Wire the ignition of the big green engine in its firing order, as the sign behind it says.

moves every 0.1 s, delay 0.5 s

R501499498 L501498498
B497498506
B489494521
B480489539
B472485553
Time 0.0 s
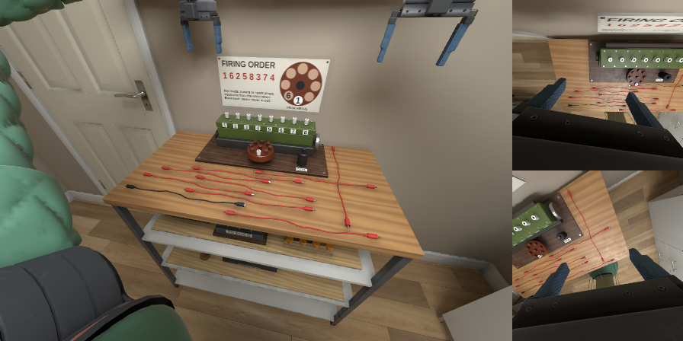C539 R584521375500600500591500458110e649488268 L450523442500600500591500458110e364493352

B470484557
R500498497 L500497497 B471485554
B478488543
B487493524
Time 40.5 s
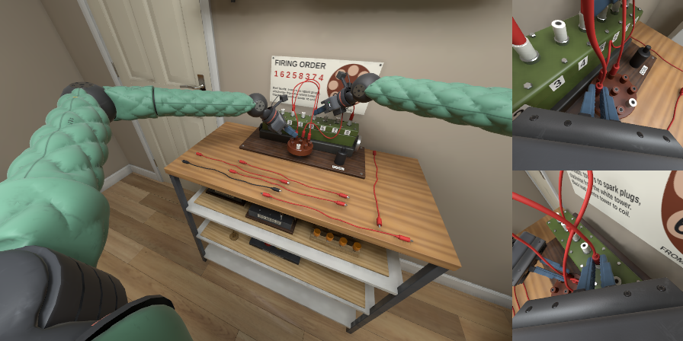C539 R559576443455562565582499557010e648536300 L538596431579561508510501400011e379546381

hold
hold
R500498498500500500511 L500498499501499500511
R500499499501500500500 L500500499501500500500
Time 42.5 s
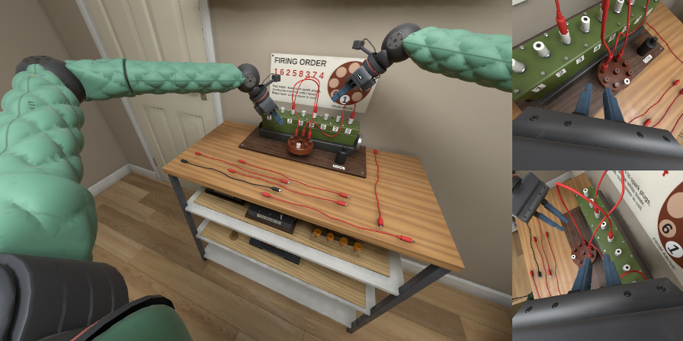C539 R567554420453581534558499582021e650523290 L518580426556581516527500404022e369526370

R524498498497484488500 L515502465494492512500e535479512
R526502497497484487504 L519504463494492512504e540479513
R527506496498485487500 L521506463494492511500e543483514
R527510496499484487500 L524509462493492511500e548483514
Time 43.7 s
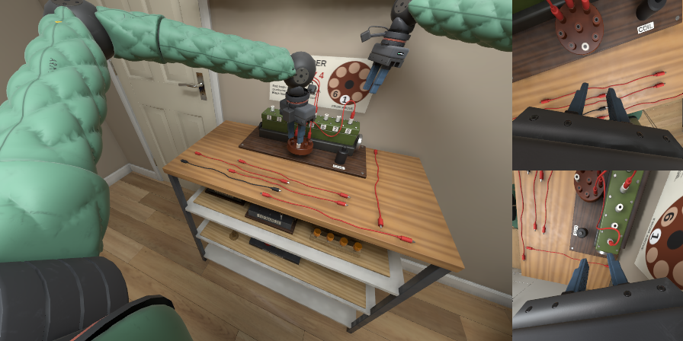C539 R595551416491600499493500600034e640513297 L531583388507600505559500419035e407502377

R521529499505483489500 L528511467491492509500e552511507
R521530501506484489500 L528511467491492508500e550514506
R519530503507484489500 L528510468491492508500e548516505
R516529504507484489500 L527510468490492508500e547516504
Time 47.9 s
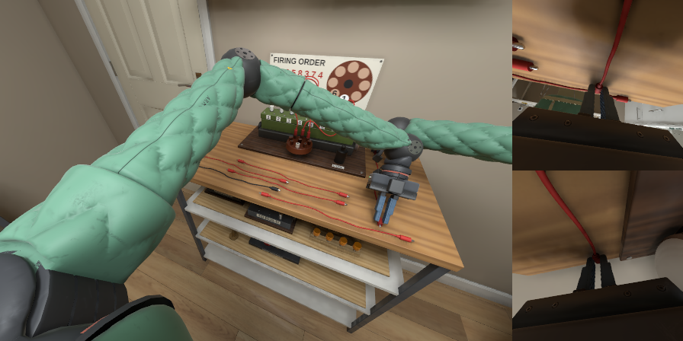C539 R626614422528575560409500542010e661539278 L582614329471575441590500457011e481527382

R509478485491515505500e493488508 L476487506510506495500
R510480484490516506500 L474490508511507494500
R509480484490517507500 L474493510511507494500e480480499
R506480483490516508500 L475493512511507493500e480481498
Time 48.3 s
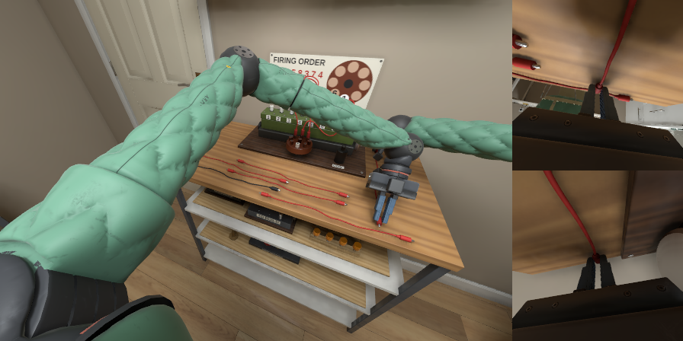C539 R628611421530577556412500547010e661537277 L580612330471578444589500455011e479523382

R503476483490516509500 L476492514512508493500e478481498
R500473484490515510500 L477492515512508492500e476484499
R498472485491515510500 L477493517511508492500e475486499
R495470487492515511500 L478492520511508491500
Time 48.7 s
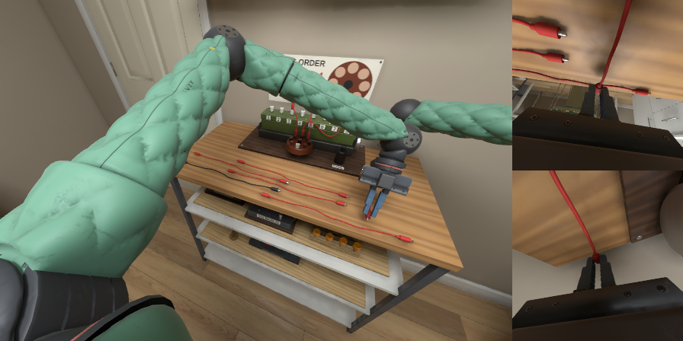C539 R632604415533586539424500565010e660531278 L571609333474587458585500447011e470513382

R492468488492515511500 L480492521511508491500
R488465490493515512500e491494512 L482491523511508490500
R485463492493516512500e490492511 L484490525511508490500
R483462495494516512500e489494513 L486490527510507490500
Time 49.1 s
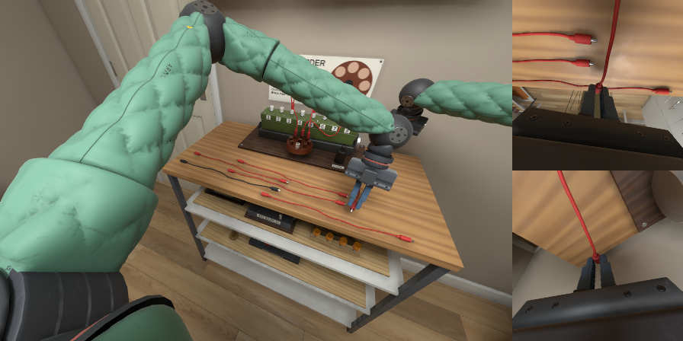C539 R633594408526594520440500580010e659527278 L562606340481595476578500438011e459504381

R480462498495516511500e488496514 L488490528510507490500
R478462501496516511500e487495515 L489490529510507490500
R475462503497516512500e486495517 L491489530509507490500
R474463506498516512500e486496517 L492489531508507490500
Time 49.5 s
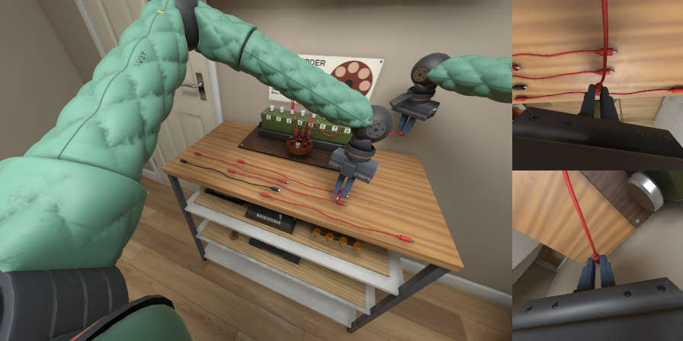C539 R629581404513599506459500591010e657523279 L555603349492599492571500429011e445498380

R472465508499516511500e485497519 L494489531508507490500
R471466511499517511500e485498517 L496489532508507489500
R471469512500517511500e486501517 L496489532508506490500
R471473514501517511500e486501517 L497489533507506490500
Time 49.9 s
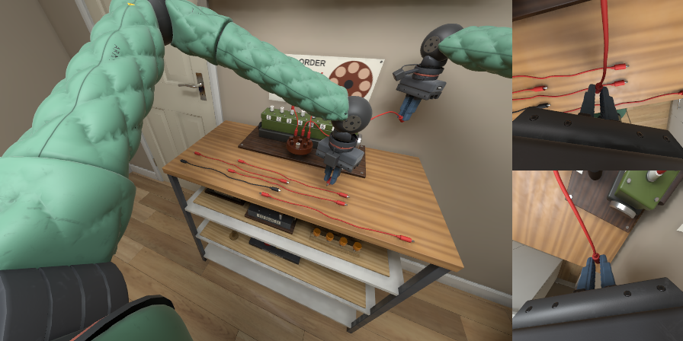C539 R621565405497600499481500598010e654518282 L551599362507600505563500422011e432496379

R472478514501517511500e488503515 L498489532507507489500
R473482515502517512500e490505515 L498489531507507489500
R472486517503517512500e492508513 L498488531507507489500
R473492518504516512500e494512512 L499489531506507489500
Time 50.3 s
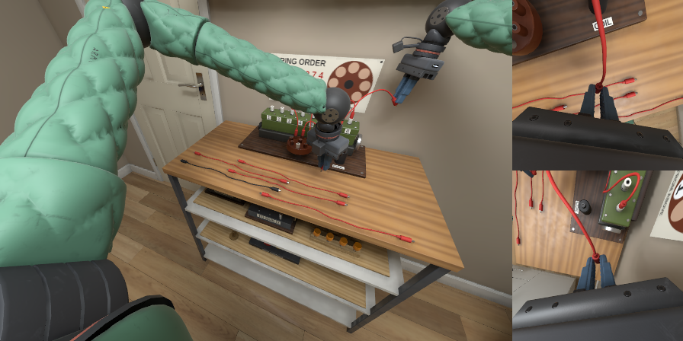C539 R610552409481598501505500600010e650516286 L550595375522596515555500417011e419499379

R474498518505515513500e497516511 L500489532506507488500
R475505518506514514500e501521507 L499489532506507487500
R477513517507513514500e504526506 L499490531506507487500
R477523517509512515500e507534505 L498491531506507487500
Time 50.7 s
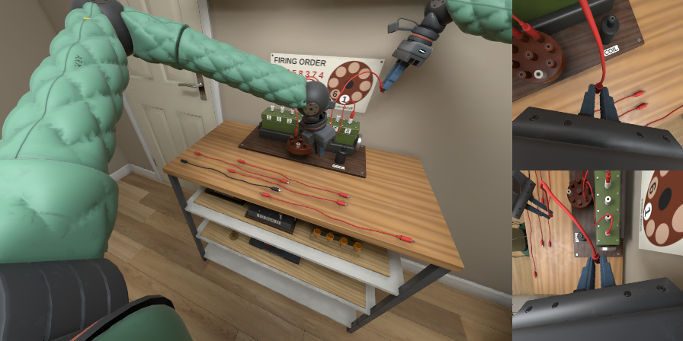C539 R599545416467594510529500596010e648515289 L549591388538590520547500412011e408504379

R479530516510510516500e509541504 L498493530505507487500
R482537512509507515500e509546503 L498497526504507488500
R487540508508504513500e508546502 L499500521504506489500
R490535505507501509500e504540504 L501504513503504492500
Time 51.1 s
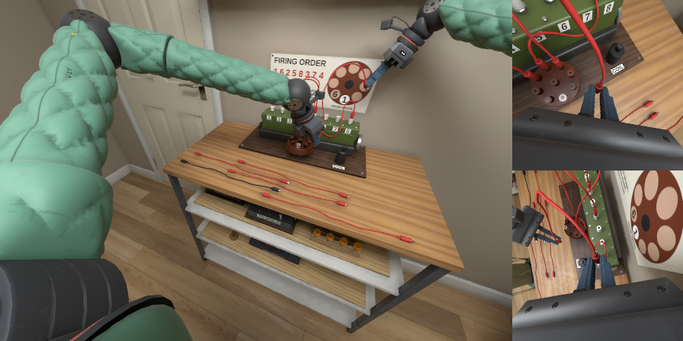C539 R589547424454585525547500588010e649521290 L549588401555581522538500407011e397512378

R494526502505500506500e501532505 L502507507
R497514500 L502505502501501498500
R500506498 L501503499
R500501498
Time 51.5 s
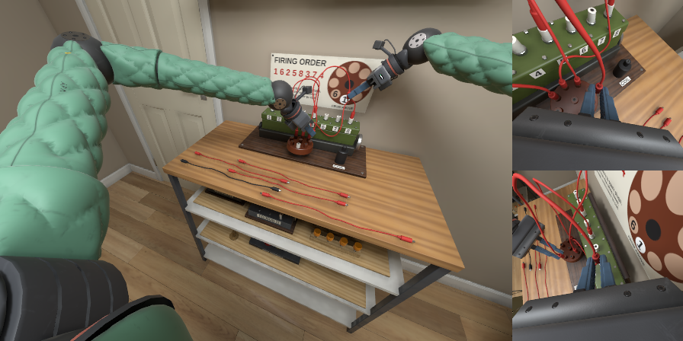C539 R581561430442571540557501582010e654536288 L548586413569569521529500404011e388521378

hold
R500499499
hold
hold
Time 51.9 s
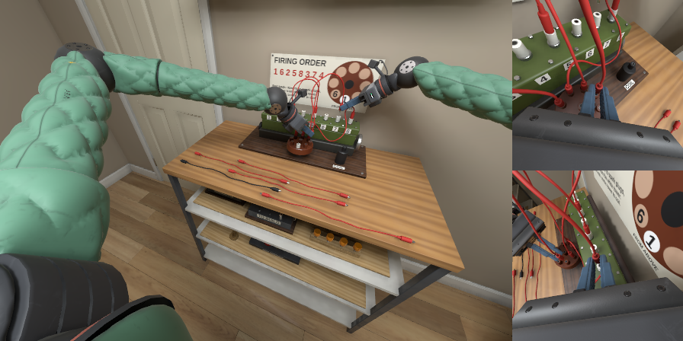C539 R579569431438566543557500582010e656543288 L549589415573565520526500404011e387524379

hold
R501499498 L501498498
R502499498 L502498497
hold
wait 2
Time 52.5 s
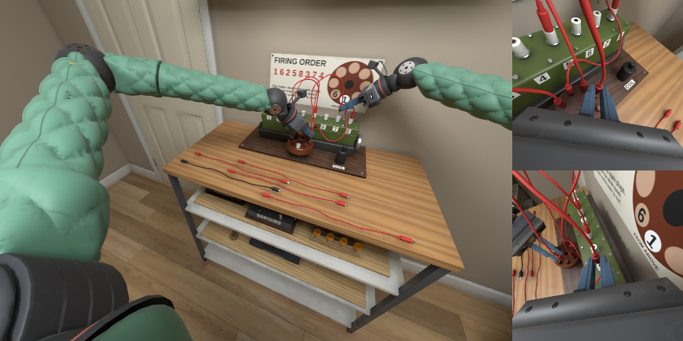C539 R579570431438566543557500582010e656543288 L549589415573566520526500404011e388524379

hold
R500498498500506500500
R500498498500511500500
R500498498500516500500
R500498498500517500500e500481496
R500499498500519500500
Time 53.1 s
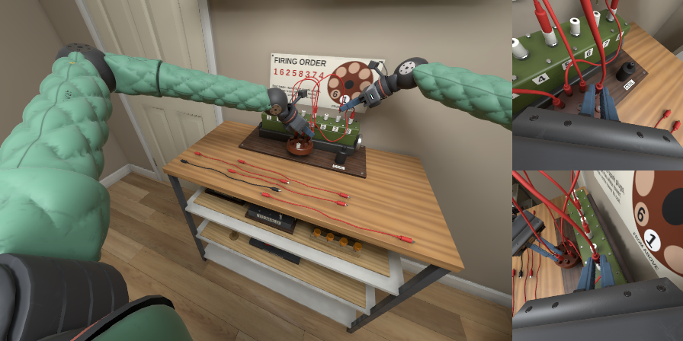C539 R580570431438566543557500582010e656543288 L549589415573566520526500404011e388524379

R501498498500519500500
R500498498500519500500
R500498498500518500500e491471502
R500498498500516500500
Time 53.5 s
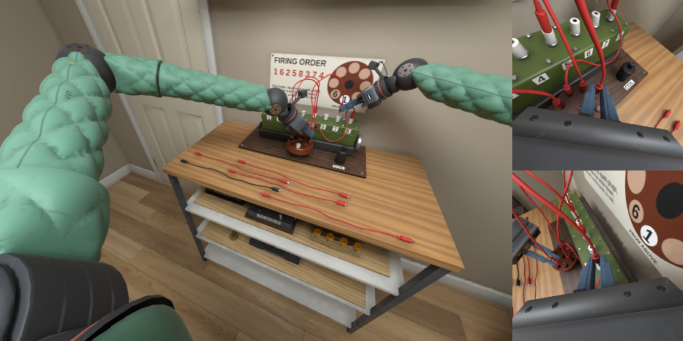C539 R579570431446566552570500572010e658537284 L549589415573565520526500404011e388524379

R500498497500514500500
R500499497500510500500
hold
R501499498500502500500
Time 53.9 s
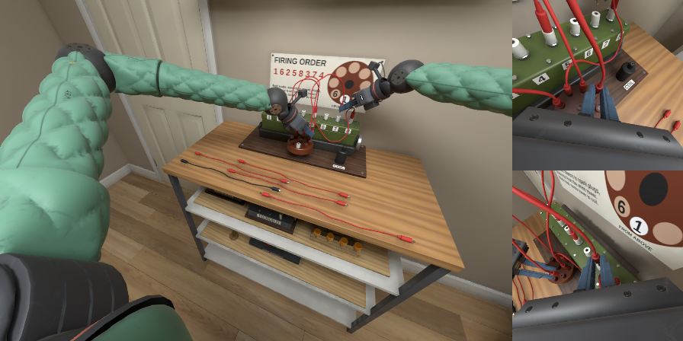C539 R579569431461566565586500551010e656523281 L549589415573566520526500404011e388524379

hold
hold
hold
R499500499 L500500498500500499500
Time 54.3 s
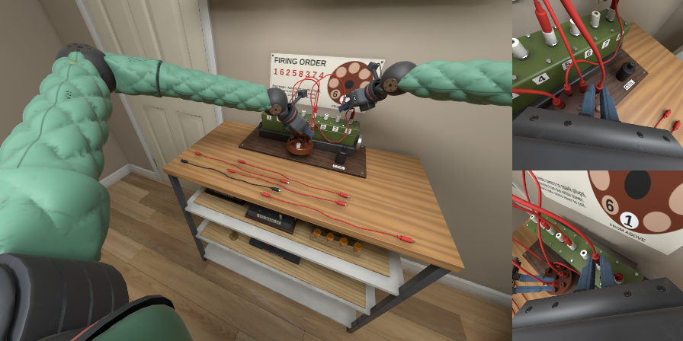C539 R580570431473566570593500536010e654516281 L549589415573565520526500404011e388524379

R499502498e496505508 L500502498
R499504498e497506507 L500504498
R500505498e498507506 L500505499
R501508498e498510508 L500507499
